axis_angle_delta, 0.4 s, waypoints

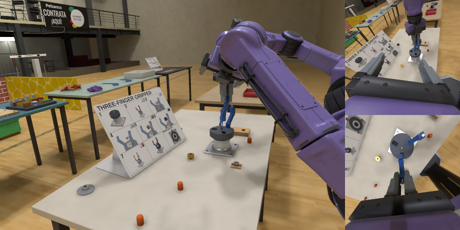R 472 82 1029, 1 -1 -100, -63 -78 0, 15. L 388 306 1152, 60 -69 -40, -80 -47 -39, 94. Base. Camera 75 926 1242, 60 -75 -28, -79 -61 -5

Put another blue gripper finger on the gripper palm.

right position: -0.1 0.0 -3.0; rotation: 0.06 -0.01 -1.00 8.6; gripper: 0.0
left position: 0.0 -0.1 0.0
